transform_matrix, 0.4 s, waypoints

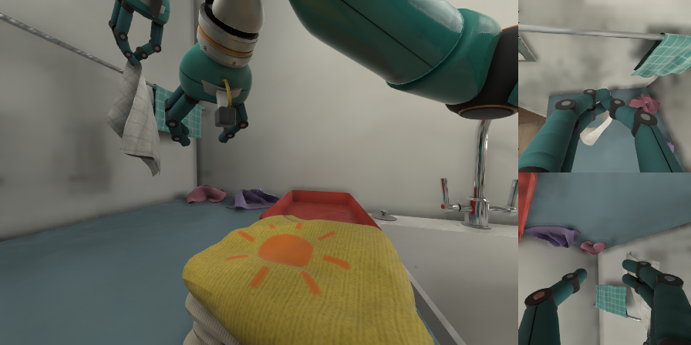R 511 75 210, 79 35 -51, -42 91 -1, 50, tips 0 -34 146, 12 33 147, -12 33 147. L 613 259 404, 51 56 -65, 81 -58 13, 0, tips 0 4 145, 12 -1 145, -12 -3 147. Base. Head -3 3. Camera 194 -5 157, 100 -5 -5, -5 -100 0
right matrix: -0.457 -0.416 0.786 0.511 -0.218 0.909 0.355 0.075 -0.863 -0.009 -0.506 0.210; gripper: 0.050; thumb: 0.000 -0.034 0.146; index: 0.012 0.033 0.147; middle: -0.012 0.033 0.147
left matrix: 0.300 0.805 0.511 0.613 0.590 -0.578 0.564 0.259 0.750 0.132 -0.648 0.404; gripper: 0.000; thumb: 0.000 0.004 0.145; index: 0.012 -0.001 0.145; middle: -0.012 -0.003 0.147
base: 0.000 0.000 0.000
head: -0.051 0.050

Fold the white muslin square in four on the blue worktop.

right matrix: -0.405 -0.311 0.860 0.502 -0.146 0.950 0.275 0.115 -0.903 -0.014 -0.430 0.214; gripper: 0.055; thumb: 0.000 -0.036 0.146; index: 0.012 0.035 0.147; middle: -0.012 0.036 0.147
left matrix: 0.223 0.873 0.433 0.614 0.636 -0.467 0.614 0.261 0.739 0.139 -0.660 0.413; thumb: 0.000 -0.024 0.126; index: 0.012 0.020 0.132; middle: -0.012 0.022 0.132
head: -0.049 0.051
